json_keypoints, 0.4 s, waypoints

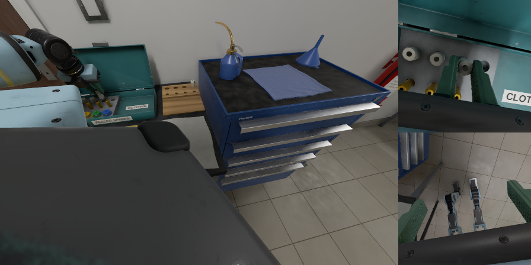R 499 -118 346, 1 0 -100, 0 -100 0, 110. L 118 743 78, 17 35 -92, 91 -42 0, 19. Base. Head 54 49. Camera 177 64 394, 38 54 -75, 81 -58 0
{"right": {"points": [497.8, -117.9, 465.7, 499.3, -52.5, 346.0, 499.3, -182.5, 345.6]}, "left": {"points": [97.7, 700.9, 188.0, 135.5, 735.3, 77.7, 100.3, 751.6, 77.5]}, "base": [0.0, 0.0, 0.000], "head": [0.950, 0.852]}

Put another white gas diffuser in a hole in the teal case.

{"right": {"points": [497.7, -118.1, 465.5, 499.1, -52.8, 345.7, 499.1, -182.8, 345.3]}, "left": {"points": [97.7, 700.9, 177.5, 133.7, 736.2, 67.2, 102.2, 750.7, 67.1]}, "base": [0.1, -0.2, 0.000]}
